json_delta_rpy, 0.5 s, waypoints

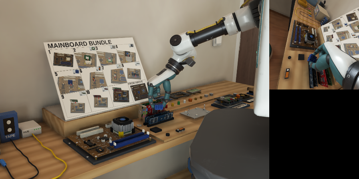R 386 -505 100, -2 7 -100, 83 55 2, 14, tips 15 26 124, 15 66 125, 7 45 62, -10 43 56, -22 41 51. Base. Camera 86 490 432, 36 -90 -26, -93 -37 1

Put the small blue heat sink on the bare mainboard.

{"arm": {"position": {"x": 83.1, "y": 125.9, "z": 27.6}, "rotation": {"roll": -3.5, "pitch": -1.3, "yaw": -34.2}, "grip": 0.01, "thumb": {"thumb_x": 1.7, "thumb_y": 14.5, "thumb_z": -3.6}, "index": {"index_x": 1.9, "index_y": -13.7, "index_z": -3.7}, "middle": {"middle_x": 0.0, "middle_y": 0.0, "middle_z": -0.1}, "ring": {"ring_x": -0.1, "ring_y": 0.3, "ring_z": -0.2}, "little": {"little_x": 0.6, "little_y": -0.7, "little_z": 0.7}}}
